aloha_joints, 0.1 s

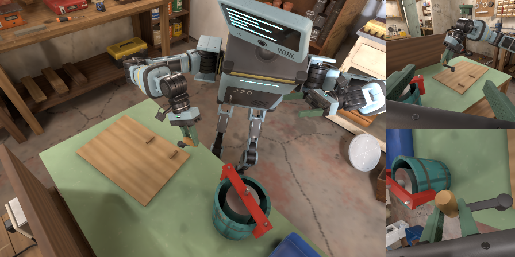R joints 121 62 -69 113 -85 74 79, 533 -230 1069, 42 43 -80, -30 -77 -57, 23. L joints 144 72 -93 138 -46 14 -39, 396 92 1193, 29 -95 -9, -93 -26 -27, 110. Torso joints 377. Base. Camera 1028 -171 1714, -65 -8 -75, -18 98 5
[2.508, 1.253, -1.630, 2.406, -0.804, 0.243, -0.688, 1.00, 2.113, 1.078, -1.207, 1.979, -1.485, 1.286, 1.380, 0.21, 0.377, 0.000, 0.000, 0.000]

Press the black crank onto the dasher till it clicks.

[2.499, 1.254, -1.630, 2.408, -0.803, 0.240, -0.696, 1.00, 2.154, 0.960, -1.221, 1.945, -1.544, 1.299, 1.317, 0.00, 0.379, 0.000, 0.000, 0.000]
